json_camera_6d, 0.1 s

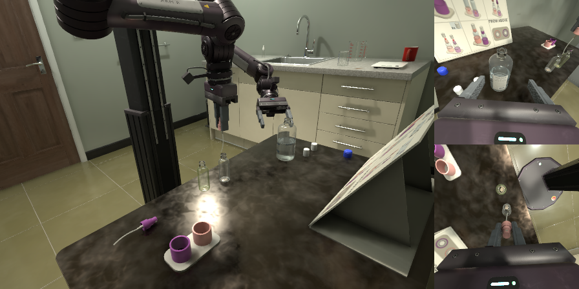R 14 -57 716, 6 91 41, -45 -35 83, 22. L 220 -76 914, 6 79 -61, -100 4 -5, 96. Base. Camera 436, -6 -91 -42
{"right": {"position": [0.014, -0.057, 0.716], "rotation": [-0.893, 0.236, -0.384, -0.446, -0.346, 0.825], "gripper": 0.022}, "left": {"position": [0.220, -0.076, 0.914], "rotation": [0.016, -0.611, -0.792, -0.998, 0.042, -0.052], "gripper": 0.096}, "base": [0.000, 0.000, 0.000]}

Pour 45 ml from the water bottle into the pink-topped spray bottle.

{"right": {"position": [0.014, -0.057, 0.716], "rotation": [-0.893, 0.236, -0.384, -0.446, -0.346, 0.825], "gripper": 0.012}, "left": {"position": [0.234, -0.072, 0.915], "rotation": [-0.001, -0.607, -0.794, -0.992, 0.098, -0.074], "gripper": 0.096}, "base": [0.000, 0.000, 0.000]}
